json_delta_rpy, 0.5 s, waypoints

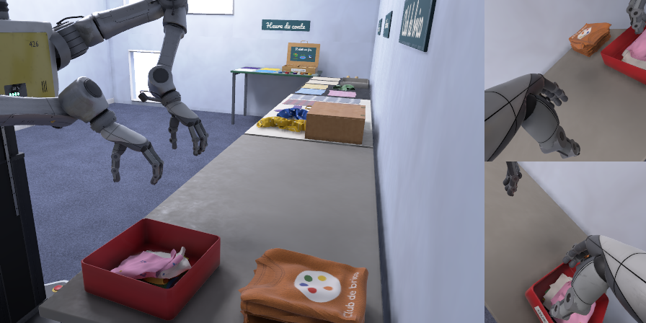R 559 -102 214, 0 0 -100, 94 35 0, 79, tips 11 3 134, 25 98 135, 6 99 136, -12 99 132. L 559 172 213, 0 -1 -100, -98 19 -1, 79, tips 11 -3 134, 25 -98 136, 6 -99 135, -11 -99 131. Base. Camera 1109 -899 586, -30 90 -33, 95 33 3

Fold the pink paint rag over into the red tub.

{"right": {"position": {"x": -15.8, "y": 8.8, "z": -0.1}, "rotation": {"roll": -0.4, "pitch": -0.2, "yaw": -7.8}, "thumb": {"thumb_x": 0.4, "thumb_y": -0.1, "thumb_z": 0.0}, "index": {"index_x": 0.0, "index_y": -0.2, "index_z": 0.0}, "middle": {"middle_x": 0.0, "middle_y": 0.2, "middle_z": 0.0}, "ring": {"ring_x": 0.7, "ring_y": 0.3, "ring_z": -0.1}}, "left": {"position": {"x": -4.2, "y": 34.2, "z": -0.2}, "rotation": {"roll": 0.2, "pitch": 0.3, "yaw": 8.9}, "thumb": {"thumb_x": 0.5, "thumb_y": 0.1, "thumb_z": 0.0}, "index": {"index_x": 0.0, "index_y": -0.2, "index_z": 0.0}, "middle": {"middle_x": 0.0, "middle_y": -0.2, "middle_z": 0.0}, "ring": {"ring_x": 0.0, "ring_y": -0.6, "ring_z": 0.0}}}
